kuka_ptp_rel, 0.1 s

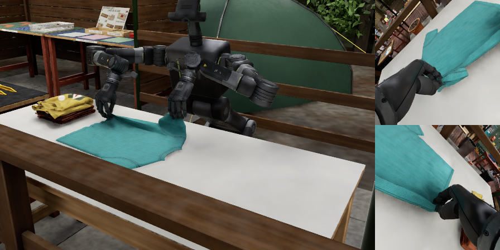R joints 108 44 -89 112 64 -81 70, 551 -146 36, -9 0 -100, 100 0 -9, 0, tips 13 54 118, 25 52 124, 4 58 126, -13 51 122, -27 53 110. L joints 95 48 -64 124 63 -98 68, 495 168 82, -6 0 -100, -100 0 6, 0, tips 19 -47 121, 24 -59 127, 5 -51 123, -13 -49 122, -28 -51 110. Torso joints 129. Base. Camera 1673 985 600, -78 -51 -36, -55 84 1

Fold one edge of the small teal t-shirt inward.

R: PTP_REL {A1 0.21, A2 -0.43, A3 0.38, A4 -1.46, A5 1.33, A6 -0.24, A7 -1.23}
R: SET_index({index_x -0.5, index_y -1.6, index_z -1.3})
R: SET_little({little_x -0.1, little_y -1.1, little_z 0.0})
L: PTP_REL {A1 0.77, A2 -1.10, A3 0.22, A4 -2.71, A5 0.75, A6 -0.30, A7 -1.54}
